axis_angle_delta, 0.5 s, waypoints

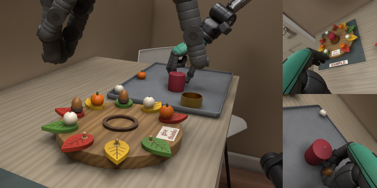R 336 -385 29, 0 0 -100, 99 11 0, 15, tips 15 32 124, 24 61 126, 6 63 126, -10 40 64, -22 39 58. L 440 269 232, 0 0 -100, -100 0 0, 96, tips 15 12 123, 21 -106 124, 4 -106 125, -13 -107 122, -28 -104 102. Base. Camera 416 530 282, 4 -95 -32, -100 -7 6

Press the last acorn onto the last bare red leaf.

right position: 1.1 0.5 5.8; rotation: 0.12 -0.99 -0.12 0.6; gripper: 0.1; thumb: 0.1 0.8 -0.2; index: -0.1 -0.4 -0.1; middle: 0.0 -0.5 -0.2; ring: 0.0 0.0 -0.6; little: 0.1 0.0 -0.4
left position: 0.0 0.0 0.0
base: 0.0 0.0 0.0
